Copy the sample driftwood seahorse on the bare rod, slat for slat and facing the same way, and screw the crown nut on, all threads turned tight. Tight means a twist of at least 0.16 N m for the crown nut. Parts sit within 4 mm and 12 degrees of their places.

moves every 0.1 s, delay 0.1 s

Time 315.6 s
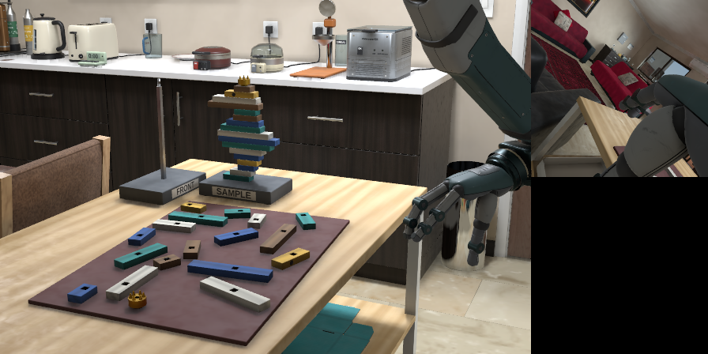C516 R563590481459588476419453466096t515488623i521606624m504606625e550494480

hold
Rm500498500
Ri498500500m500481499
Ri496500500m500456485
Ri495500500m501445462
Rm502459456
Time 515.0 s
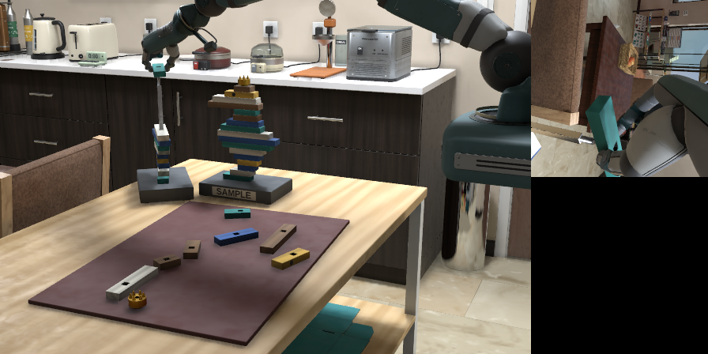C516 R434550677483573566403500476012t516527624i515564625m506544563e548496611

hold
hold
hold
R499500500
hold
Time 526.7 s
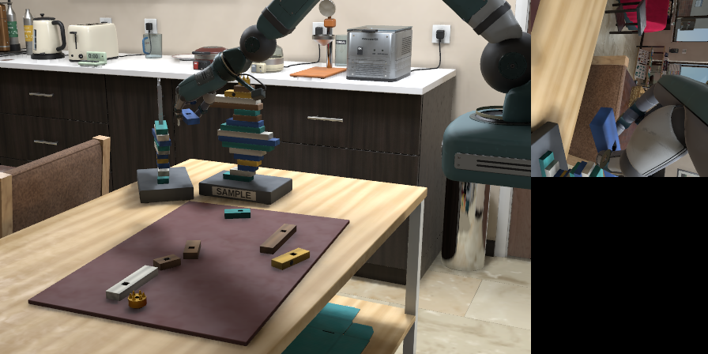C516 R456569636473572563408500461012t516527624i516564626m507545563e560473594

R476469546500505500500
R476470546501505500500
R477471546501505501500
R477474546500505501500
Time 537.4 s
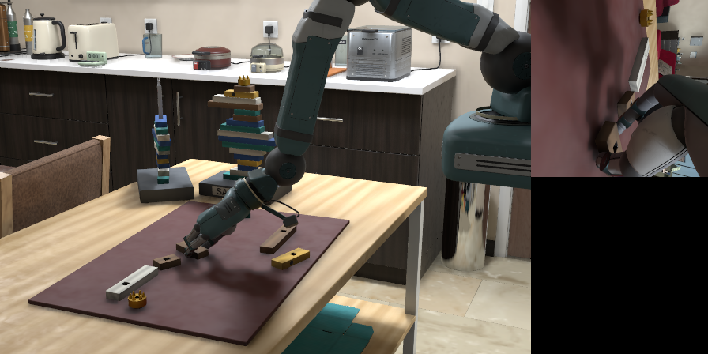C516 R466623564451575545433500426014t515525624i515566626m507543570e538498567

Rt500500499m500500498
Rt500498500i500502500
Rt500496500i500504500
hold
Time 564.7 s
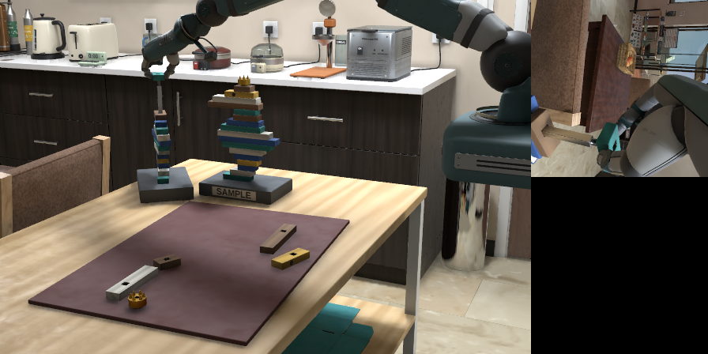C516 R434556678482572567403498476012t515528624i515565625m507544563e547497611

R500514500
R500513500
hold
hold
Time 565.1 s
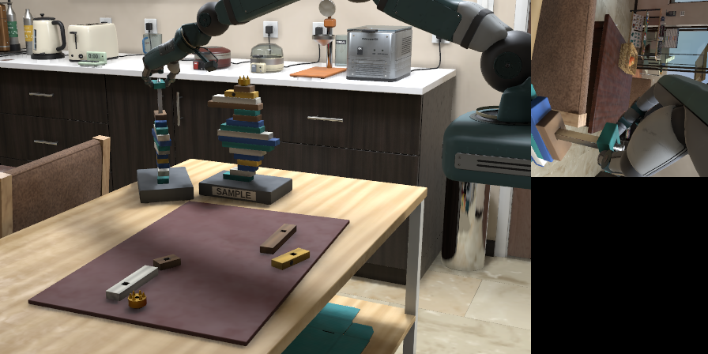C516 R434560677482572567403498476012t515528624i515565625m507544563e547499612

R499501500
hold
R499502500
R499512500
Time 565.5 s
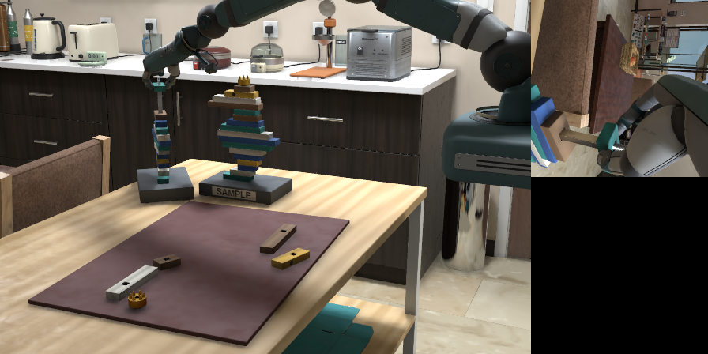C516 R434561678482572567403498476012t515528624i515565625m507544563e547499612

R500525500
R500532500
R500530500
R500520500
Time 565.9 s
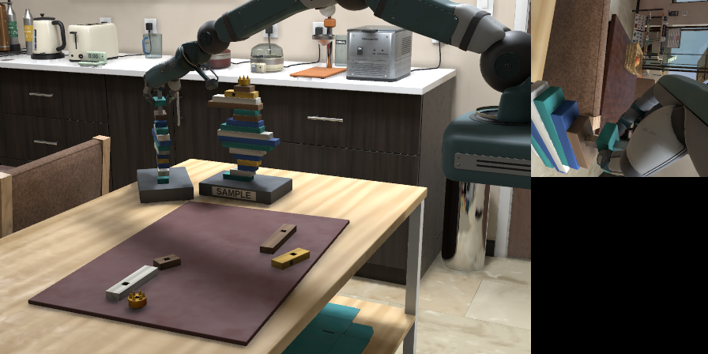C516 R434571678482572567403498476012t515528624i515565625m507544563e545502612

R500511500
hold
hold
hold
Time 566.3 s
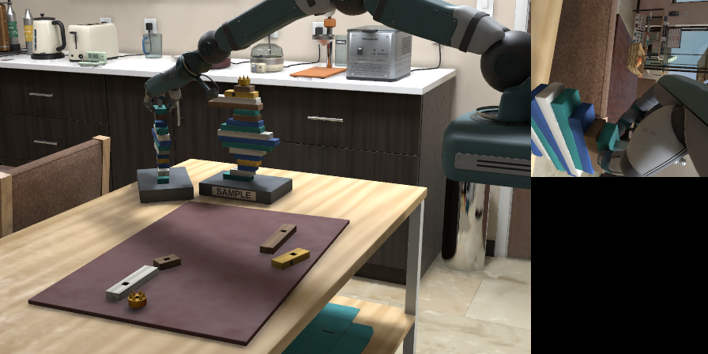C516 R434575678481572567403498476012t515528624i515565625m507544563e544505613

Rt501510498i501491498
Rt501500500i500499500
Rt500498500i500502500
Rt500496500i500504500
Rt500494500i500506500m500499503
Ri500506500m500500506
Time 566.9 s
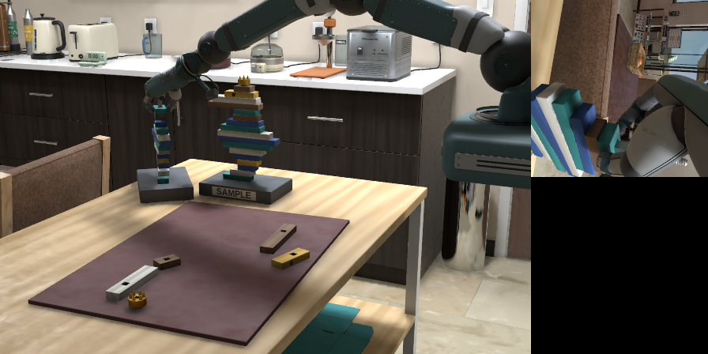C516 R434575678482572567403498476017t514524624i515568625m507544563e544505613

hold
Rm499500506
Rm499500505
R500499500m500500504
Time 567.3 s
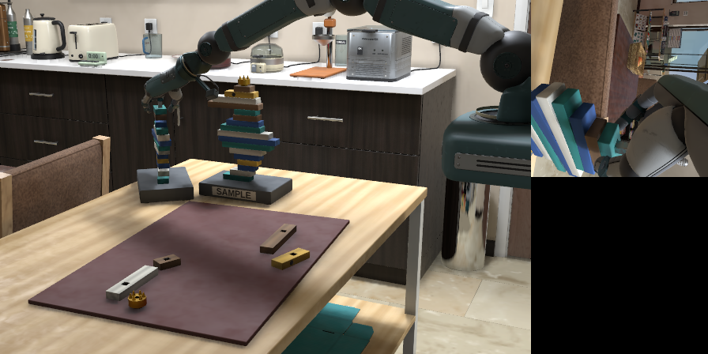C516 R434575678482572567403498476023t514520624i515573625m506544571e544505613

R502498494499500500500m500500502
R505495484498500500500
R509495473494501501500m500500501
R514499463490504502500
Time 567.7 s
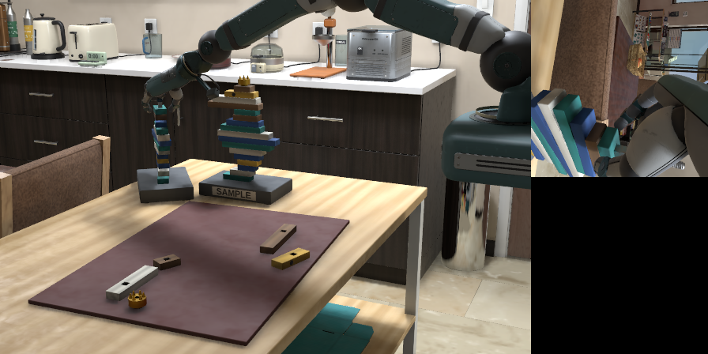C516 R436574673481573565403497476023t514520624i515574625m506544573e546499610

R519505456486506502500
R524510451483508502500
R528513450481510502500
R531515451481510502500
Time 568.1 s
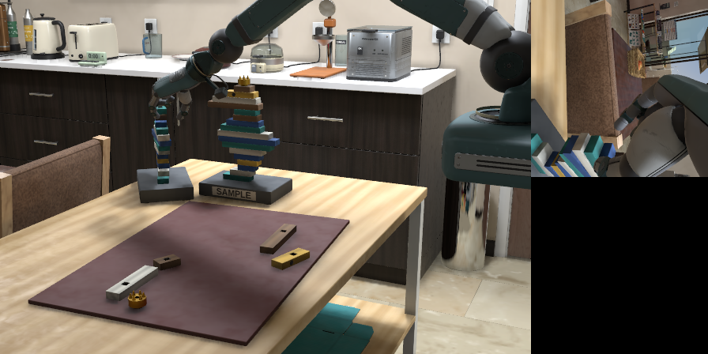C516 R443577656483584552402490485023t514520624i515574625m506544574e550489605

R534517453482510501500
R535518454483510500500
R537519456484510500500
R538520456484510500500
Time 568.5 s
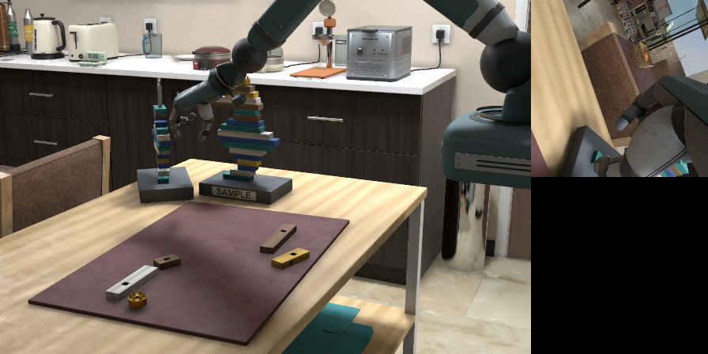C516 R460585632488595528401486505023t514520624i515574625m506544574e557477596

R539520458485509499500
R540520459486508499500
R541521459487508499500
R541521460488507499500
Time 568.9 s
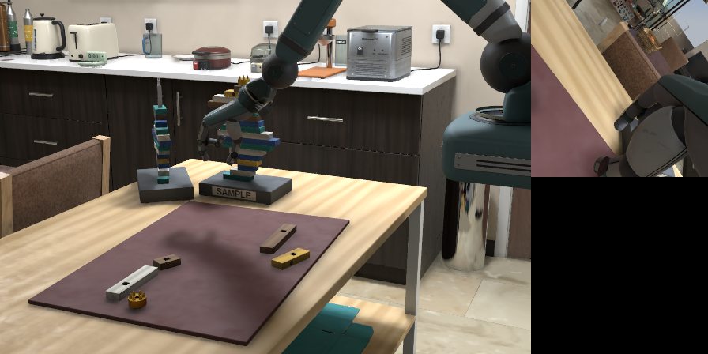C516 R476593615490599511403488520023t514520624i515574625m506544574e560473592

R541523461488507498500
R541524462489507498500
R539525465490506498500
R535525469492504498500
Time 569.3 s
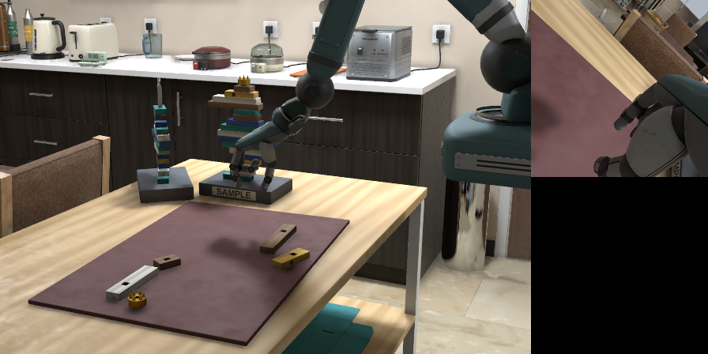C516 R496604596492599493406495533023t514520624i515574625m506544574e560472587

R527525476494503498500
R518523484496502499500
R510517491497501499500
R504508496
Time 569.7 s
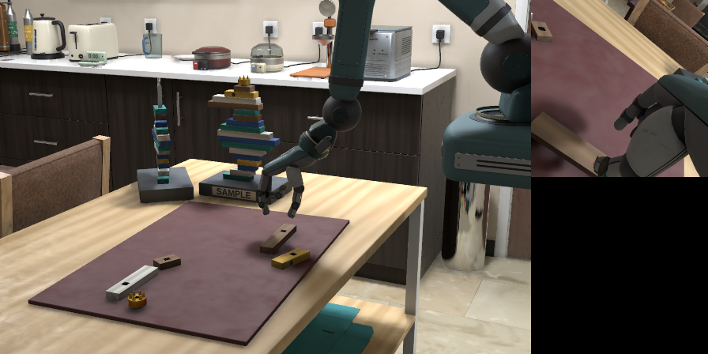C516 R506613588493599485407499537023t514520624i515574625m506544574e555476586

hold
hold
hold
R499508500
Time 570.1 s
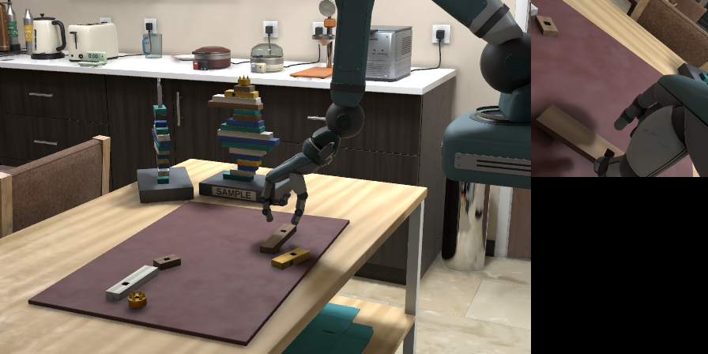C516 R507615587494599484407500537023t514520624i515574625m506544574e554477585

R498517500
R499519500
R500516500
R500509500
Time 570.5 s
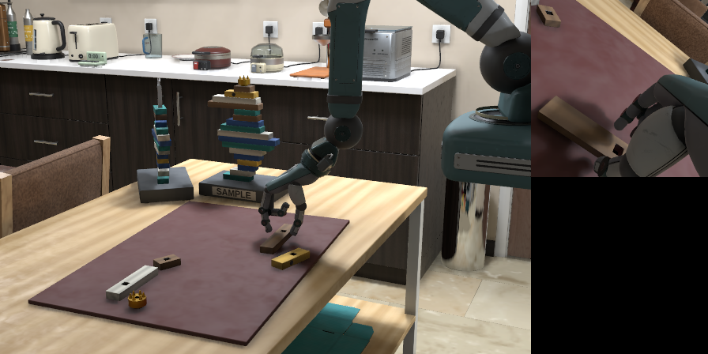C516 R507623586494599484407500537023t514520624i515574625m506544574e548484586

hold
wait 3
Rt500504500i500496500
hold
Ri500496500
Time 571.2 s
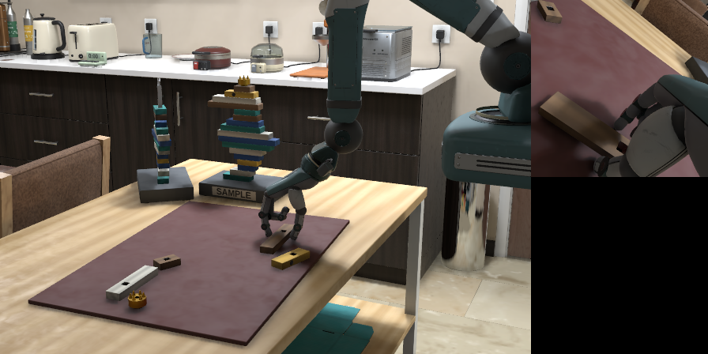C516 R507623587494599484407500537022t515521624i515573625m506544574e548484586

Rt500503500i500496500
Rt500503500i500496500
Rt501502500i501498500
Rt501509498i501491498m500500498
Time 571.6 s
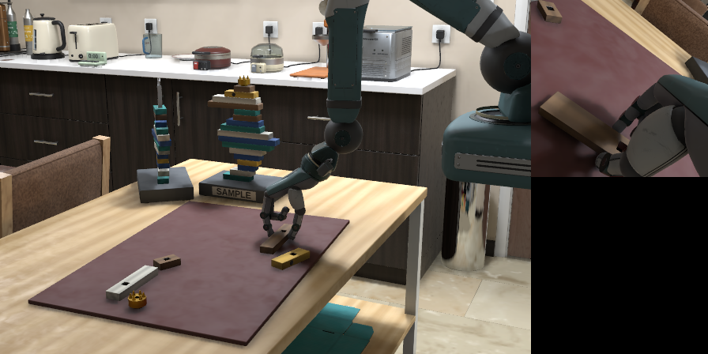C516 R507623587494599484407500537016t515525624i515568625m506544574e548484586

Rt500501500i500498500m499500500
Rt501506499i501493499m500500498
Rt501511498i502488497m500500497
R500500500502498500500i501489497
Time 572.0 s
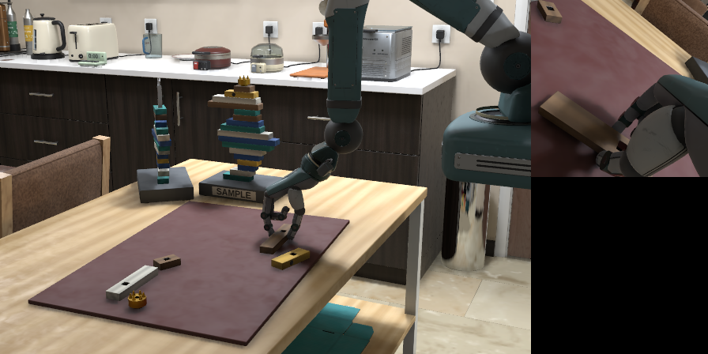C516 R507623587494599484407500537013t515526624i516566625m506544573e548484586

R499500499508488498500t501510498m500500497
R499500499515478496500t500507498i500493498m500500497
R499500499518474497500t500505499i501495499m500500497
R499500498519473498500t499504499i501496499m500500497
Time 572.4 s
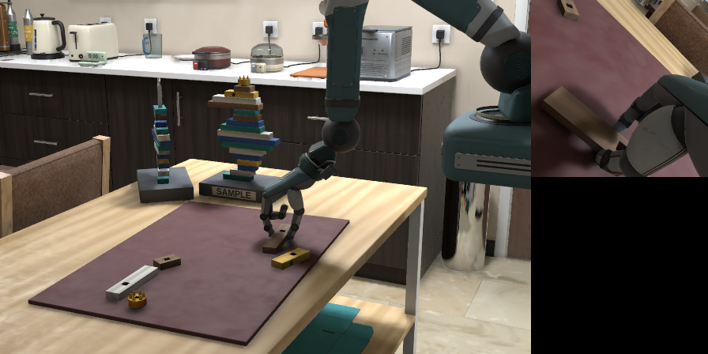C516 R507623587499600499401499515012t516527624i515565625m506544568e548483585

R499500498520473500500t499503499i500497499
R500501498521473502500
R502501498522473505500m500500501
R503502498524473508500t500506499i501495499
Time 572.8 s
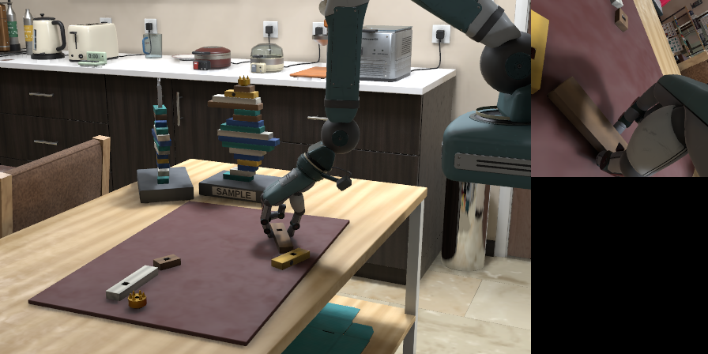C516 R506623587494597525402499479013t515526624i515566625m506544566e547484583

R504503499527473513500t500507499i501493499m500501500
R504504499528475516500t500508499m500501498
R503502499518484511500m500500497
R501501500507495504500t500505499m500500498
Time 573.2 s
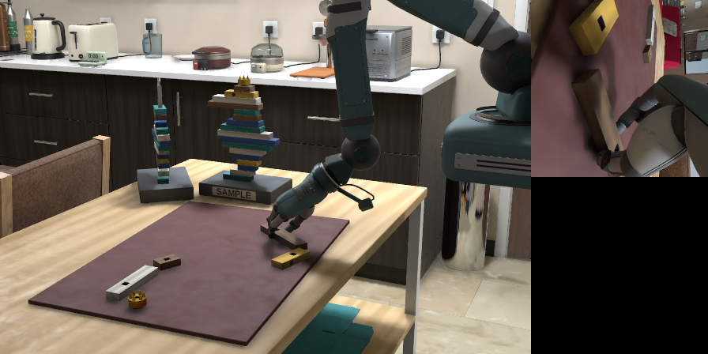C516 R507623588463577551419499442013t515527624i515566625m506544566e541492581

Rt500503499i501495499
Rt500502499i501496499m500500502
R500498501t501504499m500500504
R497489503500501500500t501511497i501490497
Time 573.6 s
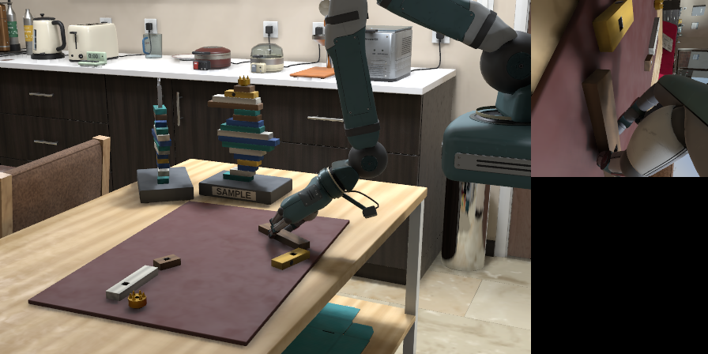C516 R507623588457573554421500438014t515526624i515566625m506544565e540494581

R493478508500502500500t501518495i502483494m500500501
R488470515500504500500t502521494i503480493m500500498
R482464523500505500500m500500497
R476461530500507500500m500500497
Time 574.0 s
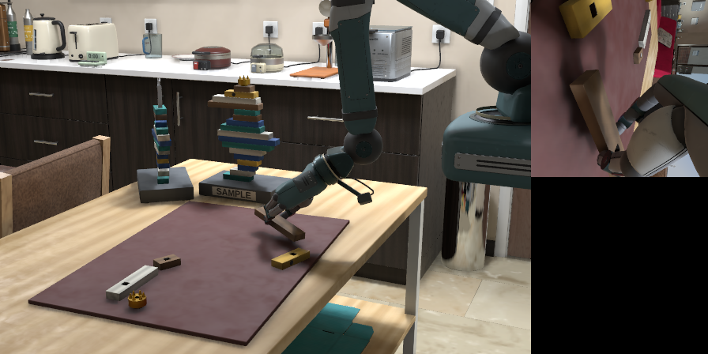C516 R504615591459573555420499440012t514527624i515565625m507544567e546486582

R472460534500507500500m500501498
R470460537500507500500m500501498
R470461538500507500500
R469462539500507500500
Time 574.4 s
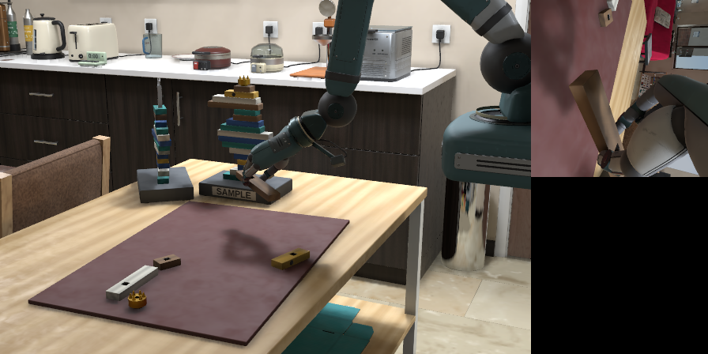C516 R490596607466573559413500450012t515528624i516565625m507545563e561471588

R468462540500507500500
R468463540500506500500
R468465540500506500500
R468466540500505500500
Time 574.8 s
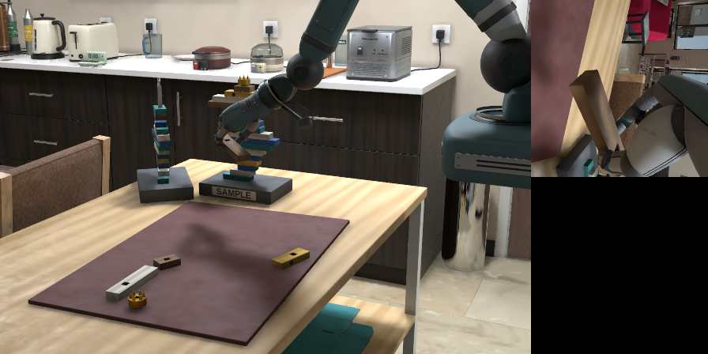C516 R476580624472573562409500459012t515528624i516565625m507545563e566468591

R468467540501505500500
R468467541501505501500
R467468542500505501500
R466469542500504500500
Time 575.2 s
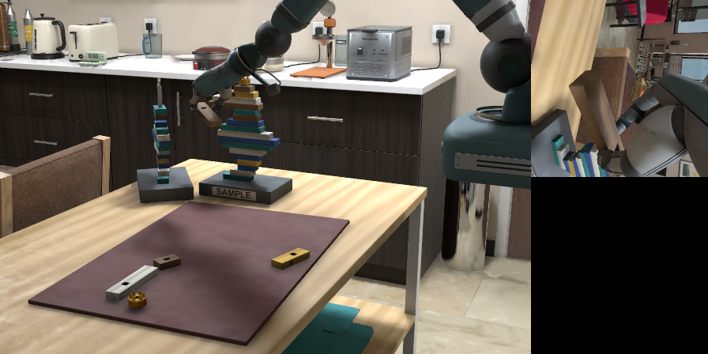C516 R464567640476573564406500465012t515528624i516565625m507545563e565469595

R466470542501504500500
R466472542501504501500
R466474543500504501500
R467480540500503501500
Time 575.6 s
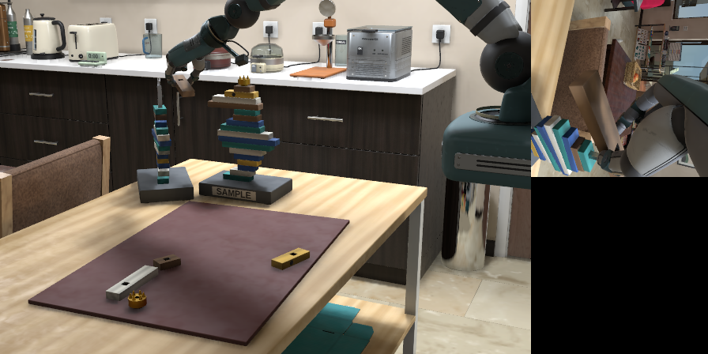C516 R449554658480573565404500471012t515528624i516565625m507545563e559477601

R471487535501503501500
R478498526
R486506518
R493506510
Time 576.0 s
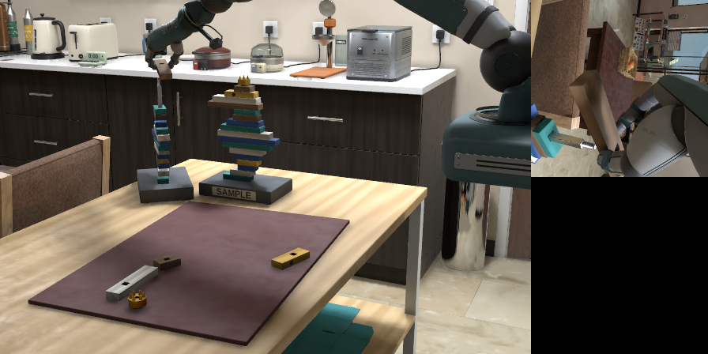C516 R436549674483573566403500475012t515528624i516565625m507545563e549494610

hold
R499500500500500501500
R500500499
R500501499499501500500
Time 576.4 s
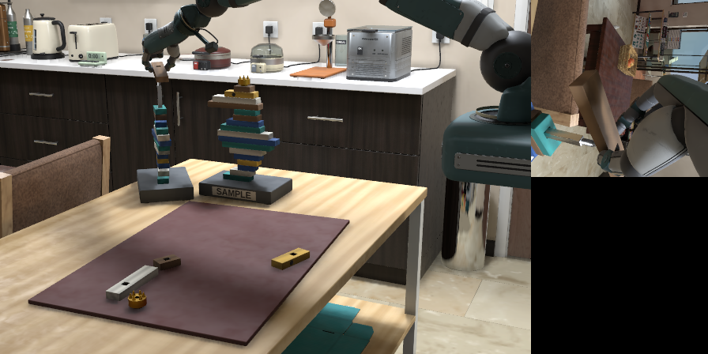C516 R435550676483573566403499475012t515528624i516565625m507545563e548495610

R498502500494504499500
R497504501490507498500
R498505501492505499500
R499504500
